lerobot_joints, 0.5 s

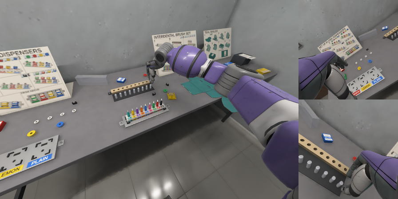R joints 103 47 -67 77 58 -63 30, 679 -282 80, -1 0 -100, 100 0 -1, 15, tips 15 26 124, 15 68 125, 7 43 74, -10 40 66. L joints 122 93 -46 125 96 -94 33, 379 359 322, 0 0 -100, -100 0 0, 96, tips 15 12 123, 21 -106 124, 4 -106 125, -13 -107 122. Torso joints 339. Base. Head -25 45. Camera 185 -35 442, 64 -31 -70, -43 -90 0
{"right_j1.pos": 103.2, "right_j2.pos": 46.6, "right_j3.pos": -66.8, "right_j4.pos": 76.7, "right_j5.pos": 57.5, "right_j6.pos": -63.0, "right_j7.pos": 30.3, "right_grip.pos": 15, "right_thumb_x.pos": 14.8, "right_thumb_y.pos": 25.7, "right_thumb_z.pos": 124.5, "right_index_x.pos": 15.0, "right_index_y.pos": 67.8, "right_index_z.pos": 125.4, "right_middle_x.pos": 6.5, "right_middle_y.pos": 43.2, "right_middle_z.pos": 74.0, "right_ring_x.pos": -9.9, "right_ring_y.pos": 40.4, "right_ring_z.pos": 65.8, "left_j1.pos": 122.3, "left_j2.pos": 93.2, "left_j3.pos": -46.0, "left_j4.pos": 125.2, "left_j5.pos": 95.5, "left_j6.pos": -94.5, "left_j7.pos": 33.0, "left_grip.pos": 100, "left_thumb_x.pos": 15.1, "left_thumb_y.pos": 12.0, "left_thumb_z.pos": 123.1, "left_index_x.pos": 21.1, "left_index_y.pos": -105.7, "left_index_z.pos": 124.2, "left_middle_x.pos": 4.0, "left_middle_y.pos": -106.2, "left_middle_z.pos": 125.3, "left_ring_x.pos": -12.5, "left_ring_y.pos": -106.9, "left_ring_z.pos": 121.5, "t1.pos": 338.9, "forward.pos": 0.0, "left.pos": 0.0, "turn_left.pos": 0.0, "pan.pos": -25.5, "tilt.pos": 44.6}

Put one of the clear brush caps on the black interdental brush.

{"right_j1.pos": 98.5, "right_j2.pos": 44.1, "right_j3.pos": -67.3, "right_j4.pos": 71.6, "right_j5.pos": 54.5, "right_j6.pos": -56.3, "right_j7.pos": 29.7, "right_grip.pos": 16, "right_thumb_x.pos": 14.7, "right_thumb_y.pos": 25.8, "right_thumb_z.pos": 124.5, "right_index_x.pos": 14.8, "right_index_y.pos": 67.5, "right_index_z.pos": 125.3, "right_middle_x.pos": 6.5, "right_middle_y.pos": 43.5, "right_middle_z.pos": 73.9, "right_ring_x.pos": -10.2, "right_ring_y.pos": 40.6, "right_ring_z.pos": 65.7, "left_j1.pos": 122.3, "left_j2.pos": 93.2, "left_j3.pos": -46.0, "left_j4.pos": 125.2, "left_j5.pos": 95.6, "left_j6.pos": -94.5, "left_j7.pos": 33.0, "left_grip.pos": 100, "left_thumb_x.pos": 15.1, "left_thumb_y.pos": 12.0, "left_thumb_z.pos": 123.1, "left_index_x.pos": 21.1, "left_index_y.pos": -105.7, "left_index_z.pos": 124.2, "left_middle_x.pos": 4.0, "left_middle_y.pos": -106.2, "left_middle_z.pos": 125.3, "left_ring_x.pos": -12.5, "left_ring_y.pos": -106.9, "left_ring_z.pos": 121.5, "t1.pos": 338.9, "forward.pos": 0.0, "left.pos": -0.3, "turn_left.pos": 0.0, "pan.pos": -25.4, "tilt.pos": 44.5}
